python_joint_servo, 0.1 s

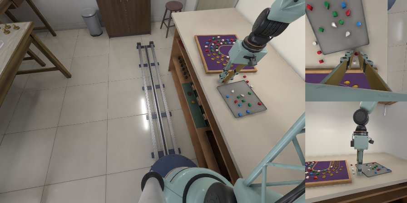R joints -8 34 119 0 28 -15, 680 89 24, 0 0 -100, -39 92 0, 23. Torso joints 34. Base. Camera 36 242 625, 41 23 -88, 50 -87 0
arm.servo_j([-0.137, 0.588, 2.072, -0.005, 0.480, -0.261])
arm.gripper.move(0.023)
torso.move(0.034)
base.move(0.000, 0.000, 0.000)

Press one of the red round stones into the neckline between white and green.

arm.servo_j([-0.137, 0.592, 2.074, -0.005, 0.473, -0.261])
